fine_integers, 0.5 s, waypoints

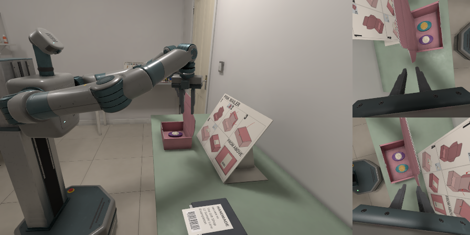R 747 -150 1041, 8 13 -99, 95 -33 3, 36. L 746 168 1048, 28 -6 -96, -96 -9 -28, 30. Base. Camera 638 -937 1303, 7 93 -35, 100 -6 3
74694,-14951,104137,-24999,-17883,-2190,3576,74634,16817,104807,-21809,20153,-3806,2998,0,0,0

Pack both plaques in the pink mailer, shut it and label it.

78374,-14209,103672,-20790,-22637,-873,3176,75900,12920,103540,-23533,21634,-976,2998,-3,7,-4
